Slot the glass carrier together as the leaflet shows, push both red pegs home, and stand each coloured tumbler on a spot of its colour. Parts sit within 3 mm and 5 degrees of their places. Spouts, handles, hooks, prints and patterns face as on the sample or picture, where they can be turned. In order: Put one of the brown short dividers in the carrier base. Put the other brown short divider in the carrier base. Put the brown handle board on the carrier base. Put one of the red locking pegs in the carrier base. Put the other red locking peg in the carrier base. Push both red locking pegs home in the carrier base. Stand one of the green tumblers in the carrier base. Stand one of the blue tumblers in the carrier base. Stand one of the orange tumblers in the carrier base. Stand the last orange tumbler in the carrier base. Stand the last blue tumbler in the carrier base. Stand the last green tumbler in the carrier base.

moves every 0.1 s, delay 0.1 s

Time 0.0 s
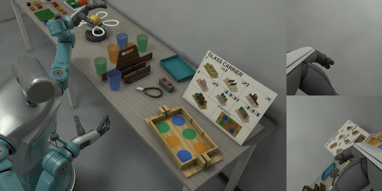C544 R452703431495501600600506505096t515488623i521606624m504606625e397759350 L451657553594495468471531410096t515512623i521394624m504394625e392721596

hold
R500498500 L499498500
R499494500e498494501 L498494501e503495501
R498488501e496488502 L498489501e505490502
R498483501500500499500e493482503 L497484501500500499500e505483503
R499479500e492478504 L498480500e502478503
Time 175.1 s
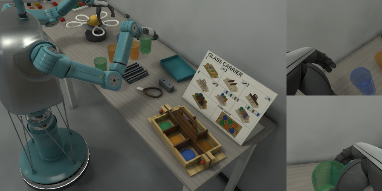C544 R511713587492579561599499513070t515503625i521588626m504588625e469718496 L451712639524597492422514440079t515500624i521407626m504407626e364712636

B500431502
B500429501
B500428501
B500429502
B500429502
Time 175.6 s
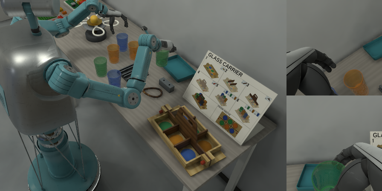C544 R534713556492579561599500514070t515503625i521588626m504588625e493718465 L473712608524597492422514439079t515500624i521407626m504407626e387712604

B500430501
B499432501
B499434501
B500437502
B500440502
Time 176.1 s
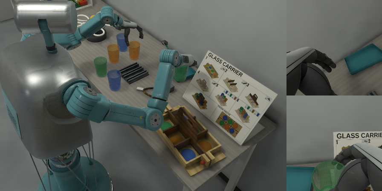C544 R556713527492579561599500514070t515503625i521588626m504588625e515718436 L495712578524597492422514439079t515500624i521407626m504407626e409712574

B500444501
B500449501
B500454501
B500459501
B500465501
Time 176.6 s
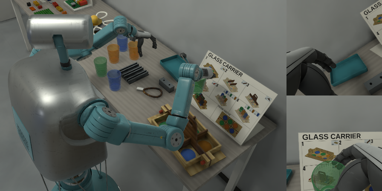C544 R573713505491579561599500515070t515503625i521588626m504588625e532718414 L512712555524597492423514438079t515500624i521407626m504407626e425712552

B500471500
B500477500
B500484500
B500490500
hold
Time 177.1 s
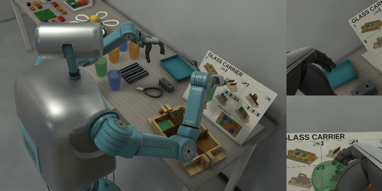C544 R582713494491579561599500515070t515503625i521588626m504588625e539718405 L520712545524597492423514438079t515500624i521407626m504407626e432712543

hold
hold
hold
hold
R499500496500495500500
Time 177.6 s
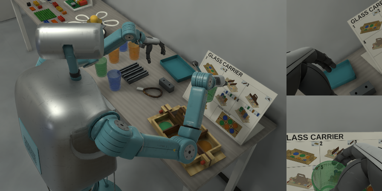C544 R582713494491579561599500515070t515503625i521588626m504588625e539718405 L520712545524597492423514438079t515500624i521407626m504407626e432712543

R497501493500489500500
R496501489500484500500
R495502488500482500500
R495502488500481501500
R495502488500480501500
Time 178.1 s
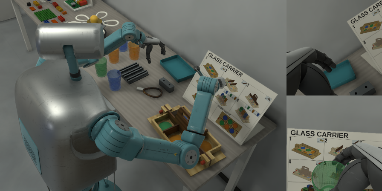C544 R579714489477579557593499538070t515503625i521588626m504588625e541718398 L520712545524597492423514438079t515500624i521407626m504407626e432712543

R495501487500480500500
R495501488500480500500
R495501488500481500500
R494502488500481501500
R494502488500480501500
